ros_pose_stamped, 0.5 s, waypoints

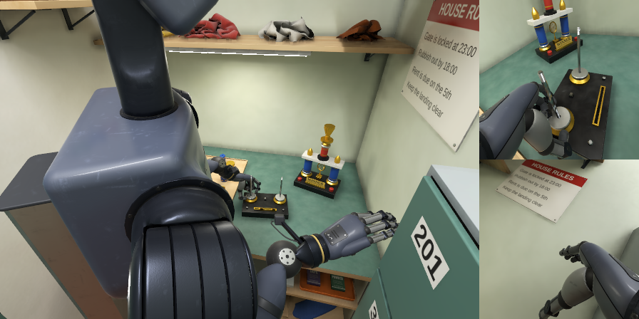R 469 -83 1138, 84 -2 -54, 54 -2 84, 96, tips 15 -12 123, 21 106 124, 4 106 125, -13 107 122, -28 104 102. L 364 425 847, 16 -40 -90, -94 -35 -1, 33, tips 16 -14 109, 15 -79 109, 7 -44 74, -10 -40 66, -22 -40 58. Base. Camera 78 -361 1602, 24 80 -55, 96 -29 -1
right_pose: {position: {x: 0.4687, y: -0.0834, z: 1.1383}, orientation: {x: 0.628, y: 0.611, z: 0.336, w: 0.345}}
right_gripper: {position: 0.0960}
right_thumb: {thumb_x: 0.0150, thumb_y: -0.0121, thumb_z: 0.1230}
right_index: {index_x: 0.0211, index_y: 0.1057, index_z: 0.1242}
right_middle: {middle_x: 0.0039, middle_y: 0.1064, middle_z: 0.1253}
right_ring: {ring_x: -0.0125, ring_y: 0.1067, ring_z: 0.1216}
right_little: {little_x: -0.0282, little_y: 0.1044, little_z: 0.1022}
left_pose: {position: {x: 0.3636, y: 0.4251, z: 0.8472}, orientation: {x: 0.802, y: -0.555, z: 0.186, w: 0.122}}
left_gripper: {position: 0.0327}
left_thumb: {thumb_x: 0.0157, thumb_y: -0.0139, thumb_z: 0.1090}
left_index: {index_x: 0.0155, index_y: -0.0794, index_z: 0.1092}
left_middle: {middle_x: 0.0065, middle_y: -0.0439, middle_z: 0.0738}
left_ring: {ring_x: -0.0097, ring_y: -0.0401, ring_z: 0.0659}
left_little: {little_x: -0.0219, little_y: -0.0397, little_z: 0.0582}
base: {forward: 0.0000, left: 0.0000, turn_left: 0.000}

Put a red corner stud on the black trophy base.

right_pose: {position: {x: 0.4687, y: -0.0832, z: 1.1383}, orientation: {x: 0.628, y: 0.611, z: 0.336, w: 0.345}}
right_thumb: {thumb_x: 0.0149, thumb_y: -0.0120, thumb_z: 0.1231}
right_index: {index_x: 0.0211, index_y: 0.1056, index_z: 0.1243}
right_middle: {middle_x: 0.0039, middle_y: 0.1063, middle_z: 0.1253}
right_ring: {ring_x: -0.0126, ring_y: 0.1067, ring_z: 0.1216}
right_little: {little_x: -0.0282, little_y: 0.1043, little_z: 0.1022}
left_pose: {position: {x: 0.3634, y: 0.4257, z: 0.8876}, orientation: {x: 0.802, y: -0.555, z: 0.186, w: 0.122}}
left_gripper: {position: 0.0329}
left_thumb: {thumb_x: 0.0156, thumb_y: -0.0141, thumb_z: 0.1085}
left_index: {index_x: 0.0161, index_y: -0.0792, index_z: 0.1092}
left_middle: {middle_x: 0.0065, middle_y: -0.0440, middle_z: 0.0731}
left_ring: {ring_x: -0.0097, ring_y: -0.0401, ring_z: 0.0660}
left_little: {little_x: -0.0211, little_y: -0.0392, little_z: 0.0597}
